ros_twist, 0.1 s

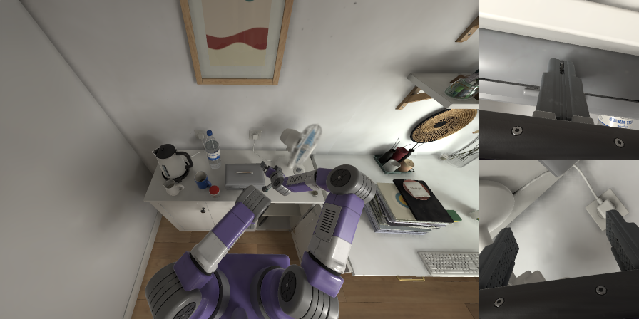R 601 -172 965, 84 9 -53, 19 87 45, 94. L 507 -28 836, 92 3 -39, -3 100 1, 2. Camera 45 1 1744, 62 1 -78, 1 -100 0

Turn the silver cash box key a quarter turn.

right_twist: {linear: {x: 0.000, y: 0.000, z: 0.000}, angular: {x: 0.00, y: 0.00, z: 0.00}}
right_gripper: {position: 0.094}
left_twist: {linear: {x: 0.000, y: 0.000, z: 0.001}, angular: {x: -0.02, y: 0.07, z: -0.03}}
left_gripper: {position: 0.042}
